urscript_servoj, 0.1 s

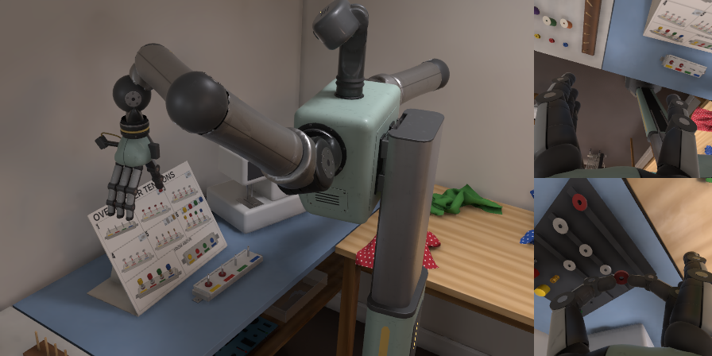R joints 82 116 -111 89 -61 4 -70, 147 -716 89, 1 0 -100, -69 72 -1, 14, tips 0 -18 129, 23 88 140, 0 13 130, -23 90 139. L joints 161 53 -140 121 -84 37 -128, 408 339 428, 0 0 -100, 0 -100 0, 126, tips 0 76 145, 23 -74 147, 0 -74 147, -23 -74 147. Torso joints 809. Base. Camera -312 1330 1047, 35 -83 -43, -92 -40 2
servoj([1.4251, 2.0226, -1.9348, 1.5515, -1.0687, 0.0700, -1.2286]) # right
rq_move(226) # right
set_thumb([0.000, -0.018, 0.129]) # right
set_index([0.023, 0.088, 0.140]) # right
set_middle([0.000, 0.013, 0.130]) # right
set_ring([-0.023, 0.090, 0.139]) # right
servoj([2.8136, 0.9335, -2.4429, 2.1119, -1.4683, 0.6543, -2.2389]) # left
rq_move(0) # left
set_thumb([0.000, 0.076, 0.145]) # left
set_index([0.023, -0.074, 0.147]) # left
set_middle([0.000, -0.074, 0.147]) # left
set_ring([-0.023, -0.074, 0.147]) # left
set_torso([0.809])
set_base([0.000, 0.000, 0.0000])

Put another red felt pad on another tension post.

servoj([1.4437, 2.0690, -1.8850, 1.7821, -1.1369, -0.0256, -1.0673]) # right
rq_move(254) # right
set_thumb([0.000, -0.015, 0.127]) # right
set_index([0.023, 0.084, 0.142]) # right
set_middle([0.000, 0.008, 0.128]) # right
set_ring([-0.023, 0.085, 0.142]) # right
servoj([2.8102, 0.9330, -2.4425, 2.1130, -1.4648, 0.6520, -2.2354]) # left
set_torso([0.810])
set_base([0.000, 0.000, 0.0001])
